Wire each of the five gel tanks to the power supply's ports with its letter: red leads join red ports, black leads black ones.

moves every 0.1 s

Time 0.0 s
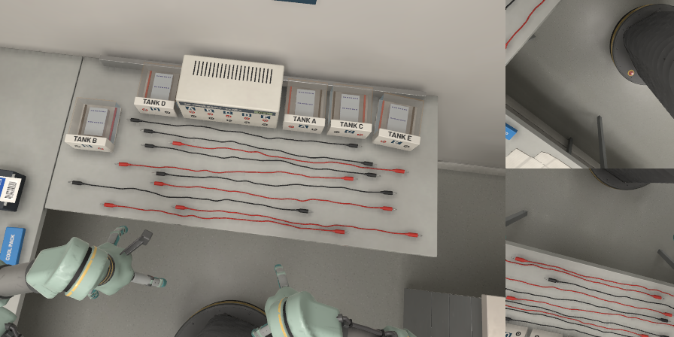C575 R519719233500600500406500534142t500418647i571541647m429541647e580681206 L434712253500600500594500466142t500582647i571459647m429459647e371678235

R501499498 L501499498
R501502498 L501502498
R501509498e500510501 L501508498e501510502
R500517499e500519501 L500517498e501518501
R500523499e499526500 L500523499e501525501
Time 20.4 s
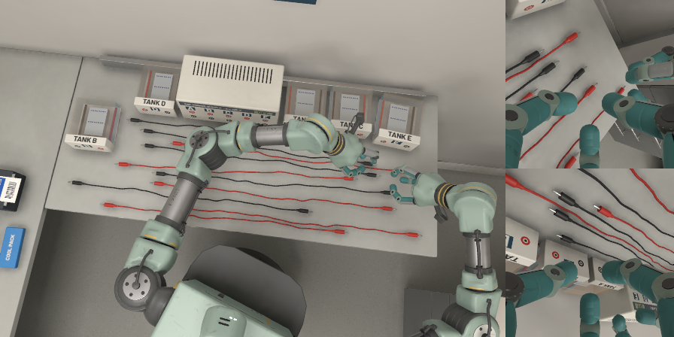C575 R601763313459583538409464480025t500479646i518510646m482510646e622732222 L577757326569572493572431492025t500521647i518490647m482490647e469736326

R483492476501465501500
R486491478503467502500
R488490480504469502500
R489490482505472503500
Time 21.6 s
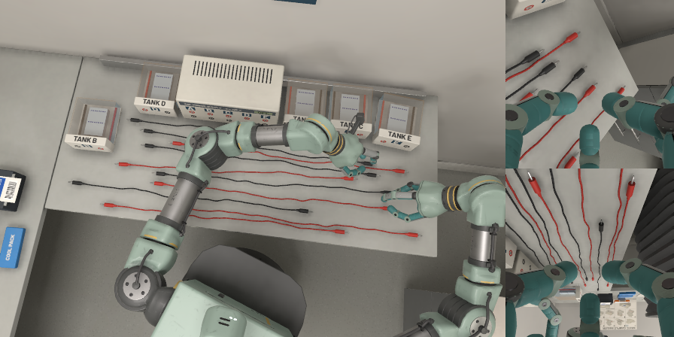C575 R593758299437577509449467420025t500479646i518510646m482510646e620732226 L577757326569572493572431492025t500521647i518490647m482490647e469736326

hold
R498498499
hold
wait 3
R497498500
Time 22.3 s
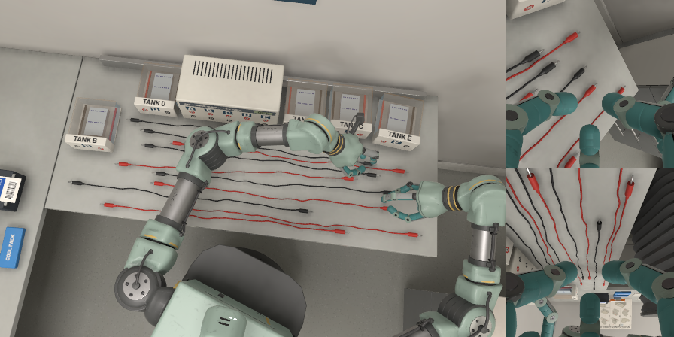C575 R593757298436577508452468419025t500479646i518510646m482510646e620732227 L577757326569572492572431492025t500521647i518490647m482490647e469736326

R496498500
hold
hold
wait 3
R500500499500500499500
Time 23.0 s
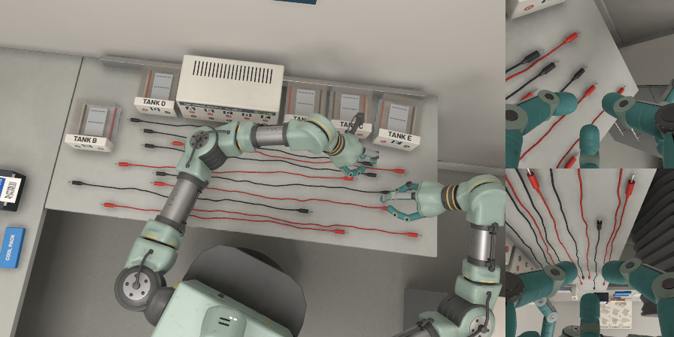C575 R592757298436577508452468419025t500479646i518510646m482510646e620732227 L577757326569572493572431492025t500521647i518490647m482490647e469736326

R503503499500501496500
R508507499500503491500
R514511499500505486500
R520515498500506482500
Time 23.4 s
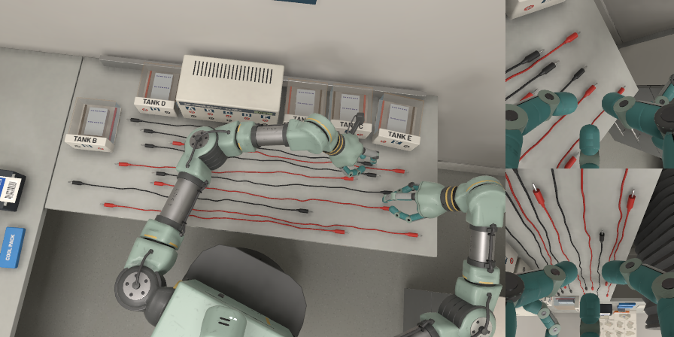C575 R595760298444582510447473420025t500479646i518510646m482510646e620732226 L577757326569572492572431492025t500521647i518490647m482490647e469736326

R527517498500507478500e502498493
R533518498501508474500e503496492
R539516498503509470500e504494488
R544514499505509467500e505492485
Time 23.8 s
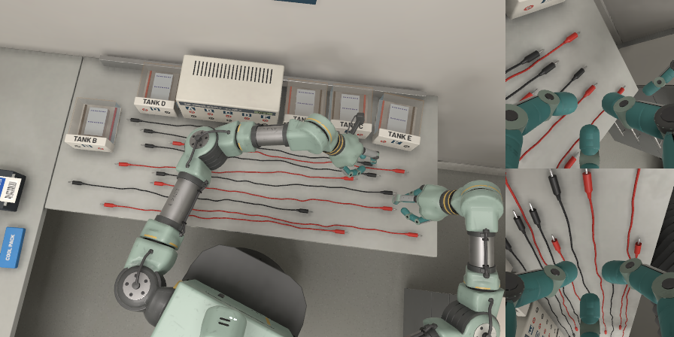C575 R606766298468594515435490425025t500479646i518510646m482510646e621731223 L577757326569572492572431492025t500521647i518490647m482490647e469736326

R549509498507509465500e505493485
R551504499508508464500e505492483
R552497499510507463500e504495484
R550491500511506464500e504496484
